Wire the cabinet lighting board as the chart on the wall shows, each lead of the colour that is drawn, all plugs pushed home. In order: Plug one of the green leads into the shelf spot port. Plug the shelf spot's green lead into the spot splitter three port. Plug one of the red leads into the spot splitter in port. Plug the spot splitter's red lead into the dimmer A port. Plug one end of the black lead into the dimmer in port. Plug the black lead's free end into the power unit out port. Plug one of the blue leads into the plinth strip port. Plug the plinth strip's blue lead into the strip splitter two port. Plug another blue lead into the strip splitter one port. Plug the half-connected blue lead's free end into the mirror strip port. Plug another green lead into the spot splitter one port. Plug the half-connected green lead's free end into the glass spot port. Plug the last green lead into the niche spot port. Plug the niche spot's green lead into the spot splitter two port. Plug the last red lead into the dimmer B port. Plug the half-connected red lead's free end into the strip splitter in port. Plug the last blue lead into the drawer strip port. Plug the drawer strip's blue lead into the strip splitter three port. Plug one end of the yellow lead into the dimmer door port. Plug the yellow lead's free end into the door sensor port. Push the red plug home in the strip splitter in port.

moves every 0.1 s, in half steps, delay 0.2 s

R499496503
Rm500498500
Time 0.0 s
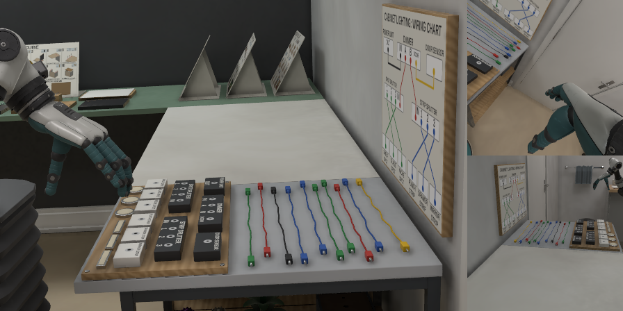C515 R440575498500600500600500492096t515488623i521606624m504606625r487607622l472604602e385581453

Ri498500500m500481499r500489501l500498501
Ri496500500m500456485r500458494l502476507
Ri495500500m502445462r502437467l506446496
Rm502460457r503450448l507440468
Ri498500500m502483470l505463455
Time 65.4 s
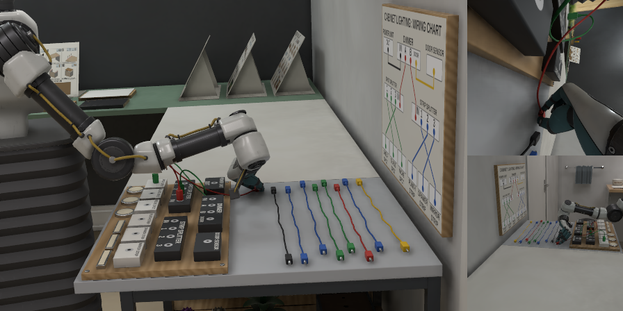C515 R507634672549567556425500566002t515534625i515560627m507543574r490540566l478539560e426597626

Rt502514494i503483493m500500497r500500497
Rt502516495i503483494m500500497r500500497l501500497
R497494499t502515495m500500497r500500497l501500497
R494472494m500500497r500500497
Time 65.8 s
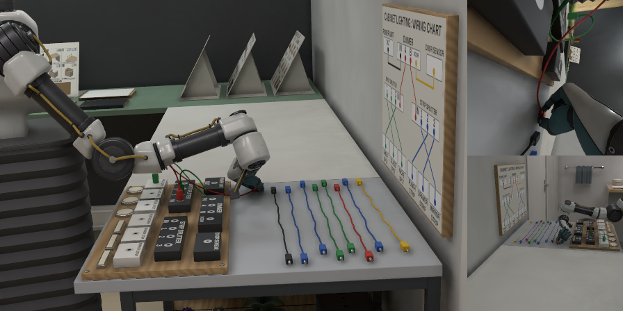C515 R507634672549567556425500566001t515535624i516558626m507544572r490540564l479540558e426597626

R489446487499502504500t502513496i502486495m500500497r500500497l500500498
R486432478502510518500t501508498i501491497m500500497r500500497l500500498
R484436467503518533500t501507498i501492497m500500497l500500498
R483450459505528545500t502509497i502491497m500500497r500501498l500501498
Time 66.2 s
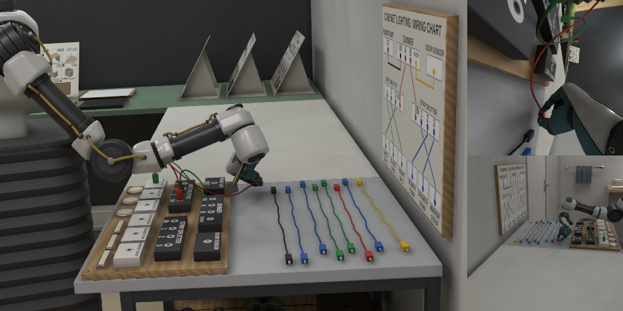C515 R507628670548568555425499567001t515535624i516558626m507544568r490540560l479539555e425597624

R484464455505534549500t502511497i502489497m500500497
R483476453503538550500t501510497i501491497m500501498r500501499l500501499
R484480455503538550500t501508498i501492498r500501499l500501499
R482480455503538550500i501492497
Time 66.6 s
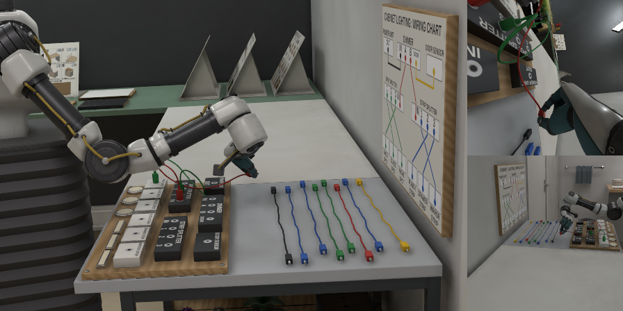C515 R503620662537579549443477579001t515535624i516558626m507544564r490541558l479540552e424596615

R480480456504538552500m500500501r499501500
R478482457502538552500l500500501
R478482457502538552500
R476484457502538554500
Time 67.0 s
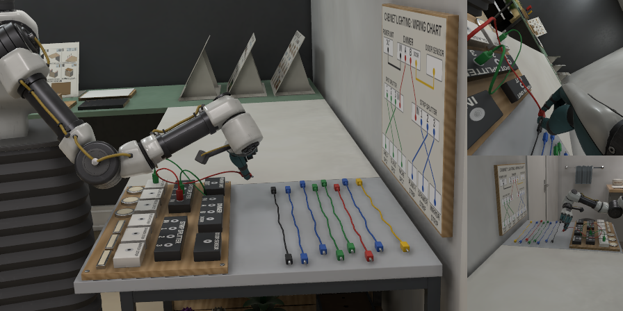C515 R500617653520588543475462589002t515534625i516558626m507545564r490542557l478541552e422595606

R476482457502538554500
R474484456503538556500
R475482458500538555500
R472484457500538555500
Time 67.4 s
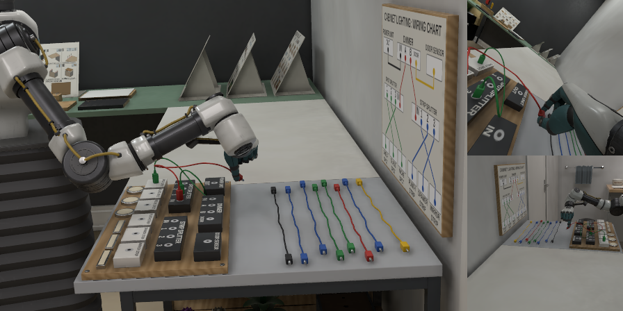C515 R495615644499591542512458590002t515534625i516558626m507545565r490542558l478541553e418593596

R472484457499538558500
R473486454499538558500
R473486454497536556500
R473488454493536553500
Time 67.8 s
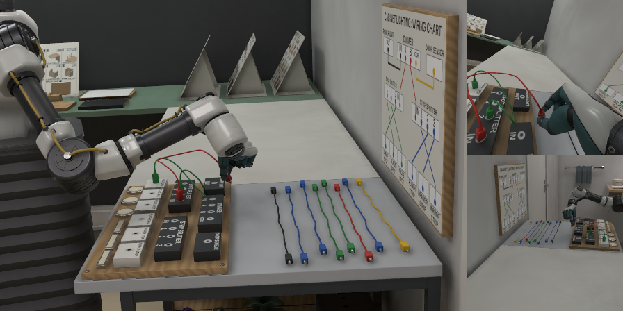C515 R489612636477586545548470582002t515534625i516558626m507545565r490542558l478541553e413589586

R474494456492534549500
R476508456493526539500
R478522461496518525500
R484532474498508511500
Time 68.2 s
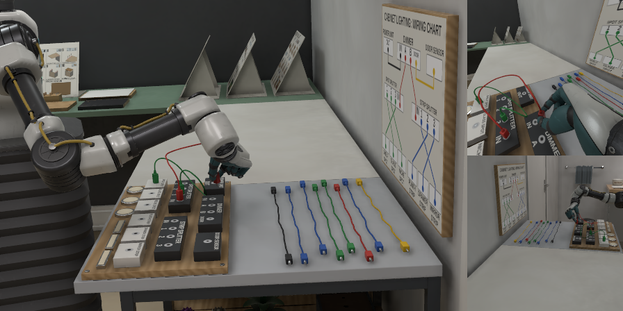C515 R484611627460577550572493569002t515534625i516558626m507545565r490542558l478541553e408584576

R492536488
R496524499
hold
R499498503
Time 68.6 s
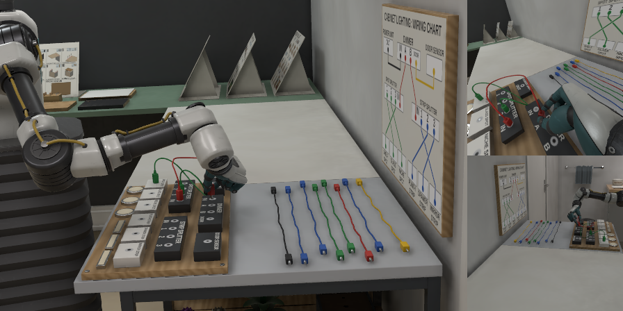C515 R481617623456574551576500565002t515534625i516558626m507545565r490542558l478541553e405582573

hold
hold
hold
hold
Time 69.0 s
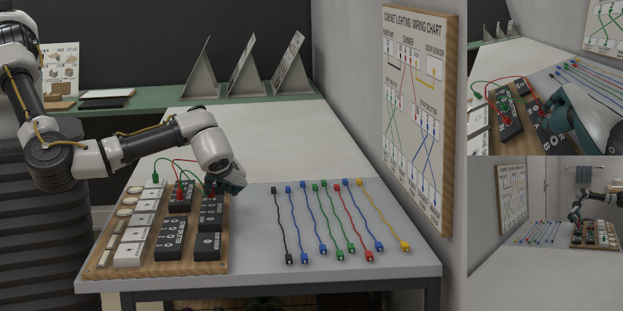C515 R481618623456574551576500565002t515534625i516558626m507545565r490542558l478541553e405583574

R496502501
R496506501
R496506501
R498504501
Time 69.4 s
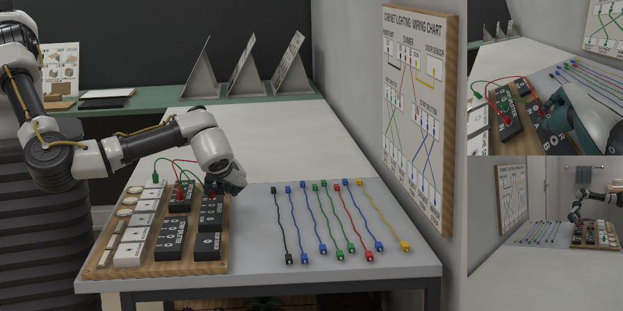C515 R481618623456574551576500565002t515534625i516558626m507545565r490542558l478541553e405583574

R498504501
R498504501
R498504501
R498504501
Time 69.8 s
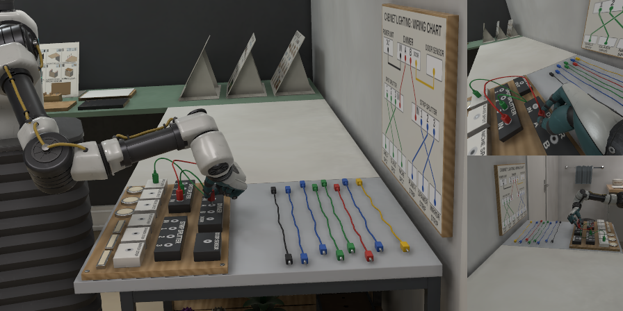C515 R481620622456574551576500565002t515534625i516558626m507545565r490542558l478541553e405584574

R498504501
R496504501t501510497i501491497
Rt501511497i501490497m500500499r500501499l501500499
Rt501513496i502488496
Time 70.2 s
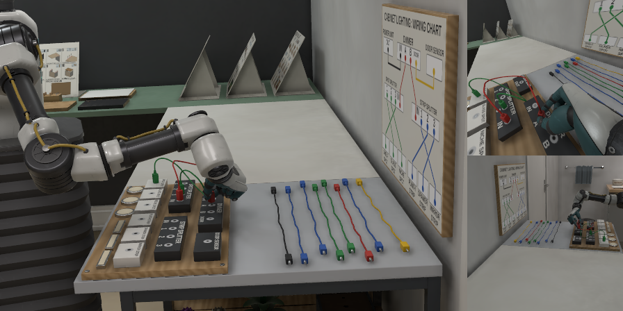C515 R481621622457574551576500565002t516534625i516558626m507545565r490542558l478541553e405584575

Rt501514496i502487496m500500498r500501498
Rt501515495i502485495
Ri503484495l500501499
Ri503484494
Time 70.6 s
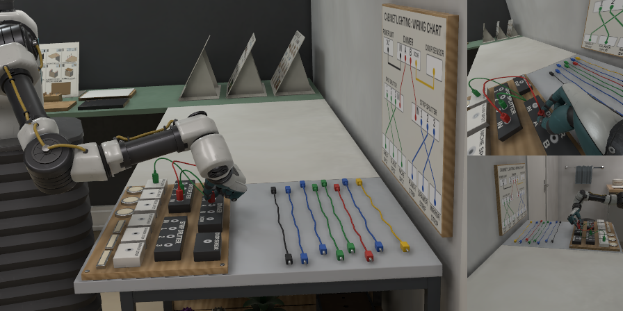C515 R481621622457574551576500565001t516535624i516558626m507545563r490543557l479541552e405584575

hold
hold
hold
R498504501t502522492i503478491
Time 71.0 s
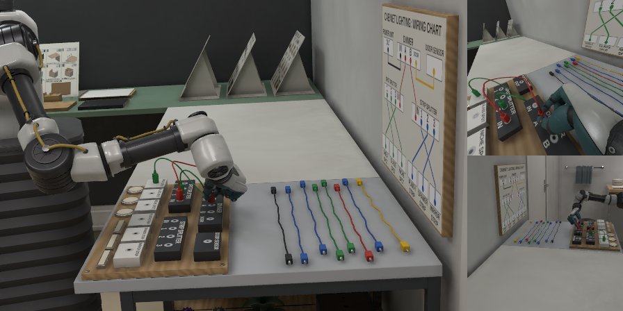C515 R481621622457574551576500565001t516535624i517558626m507545563r490543556l478542551e405584575

R498508501t502525489i504474488
R498510501t502526489
R496512501
R496514499
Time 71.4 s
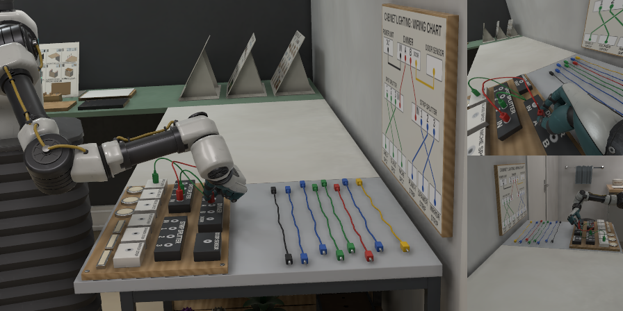C515 R481622622457574551576500565000t516536624i518557626m507545563r490543556l478542551e405585575

R496516499
R496518499
R496520499
hold
